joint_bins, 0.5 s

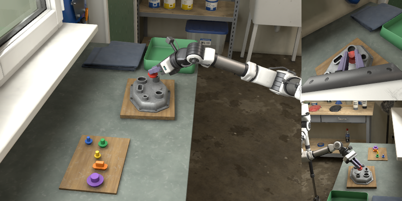R joints 73 63 -75 106 -143 62 35, 875 -205 127, 82 -10 -57, -12 -99 0, 19. Torso joints 577. Base. Camera 327 957 821, 36 -75 -55, -90 -44 1

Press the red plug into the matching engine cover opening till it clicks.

104 131 132 91 127 112 123 0 128 128 128 128
